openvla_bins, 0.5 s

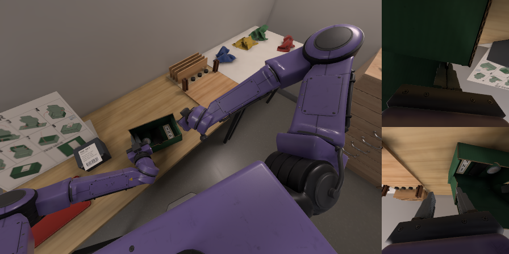R -32 -41 636, -33 -9 94, -72 67 -19, 52. L -272 51 666, -48 -62 62, -87 43 -25, 6. Base. Camera 695, 0 -54 -84

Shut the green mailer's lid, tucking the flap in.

119 108 101 128 135 58 161 128 128 128 128 128 128 1 128 128 128
